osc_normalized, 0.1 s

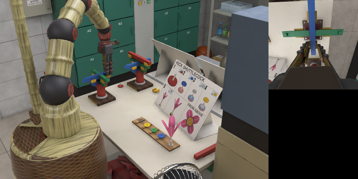R 465 545 183, -1 0 -100, -13 99 0, 32. Base. Camera -177 -1082 983, 40 79 -47, 88 -47 -3

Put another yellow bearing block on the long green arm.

[0.000, 0.001, 0.048, 0.000, 0.000, 0.000, 0.51, 0.000, 0.000, 0.000]
